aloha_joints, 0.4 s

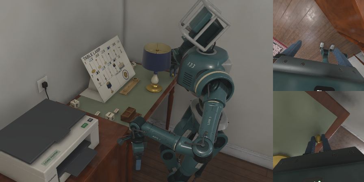R joints 119 130 -135 53 87 -61 10, -34 -732 752, -1 -1 -100, -98 -20 1, 22. L joints 43 58 -53 107 66 -92 41, 419 301 880, 0 1 -100, 0 -100 -1, 110. Torso joints 433. Base. Camera 586 1262 1885, -13 -83 -54, -99 13 4
[0.752, 1.012, -0.928, 1.871, 1.160, -1.607, 0.716, 1.00, 2.086, 2.268, -2.361, 0.920, 1.512, -1.073, 0.174, 0.20, 0.433, 0.000, 0.000, 0.000]

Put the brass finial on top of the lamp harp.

[0.751, 1.012, -0.929, 1.869, 1.159, -1.605, 0.715, 1.00, 1.781, 2.311, -2.063, 1.192, 1.544, -1.203, 0.297, 0.15, 0.434, 0.000, 0.000, 0.000]
